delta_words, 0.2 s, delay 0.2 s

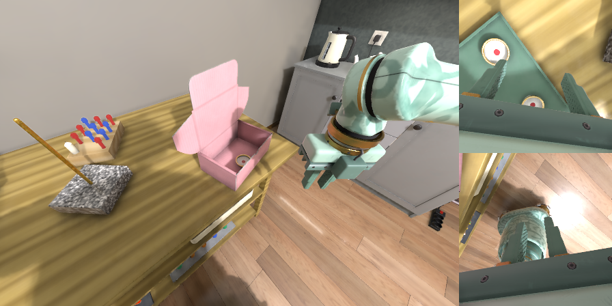R 188 288 188, -1 100 0, 100 1 1, 26. L -659 299 159, 6 96 27, 99 -3 -13, 80. Base. Head 0 46. Camera 428, 0 72 69, 100 0 0

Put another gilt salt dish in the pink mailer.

R right 0 tipaway 0 L left 77 down 36 away 15 tipaway 4 cw 9 tipleft 1 B500500500 E499500
